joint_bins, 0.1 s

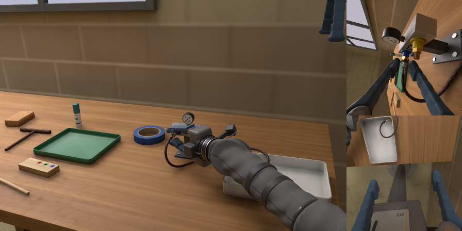R joints 118 33 -74 118 -101 131 -137, 327 -94 375, 0 0 -100, 5 -100 0, 124. L joints 41 23 -53 85 -163 17 -65, 725 -12 85, 77 -62 -15, -18 1 -98, 22. Camera 446 814 485, 30 -88 -36, -95 -31 -3

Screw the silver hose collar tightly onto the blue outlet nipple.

128 128 128 128 128 128 128 255 146 131 117 128 157 157 121 45
